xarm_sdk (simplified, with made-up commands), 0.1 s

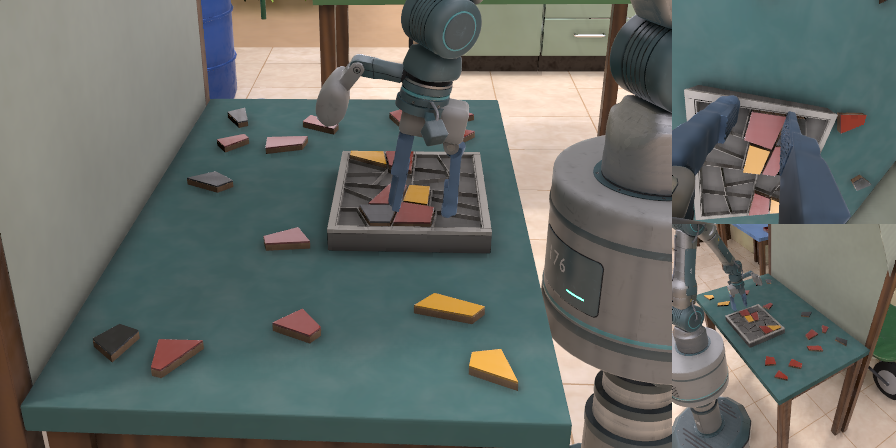R 424 -22 75, 16 -9 -98, 87 -46 18, 54. Base. Camera 870 1006 604, -29 -85 -45, -94 33 -2
arm.set_servo_cartesian([423.7, -22.5, 75.3, 169.4, 0.2, 62.3])
arm.set_gripper_position(513)
base.move(0.0, 0.0, 0.0)

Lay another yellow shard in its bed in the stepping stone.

arm.set_servo_cartesian([430.0, 26.8, 76.1, 169.4, 0.2, 72.8])
base.move(0.2, 0.0, 0.0)
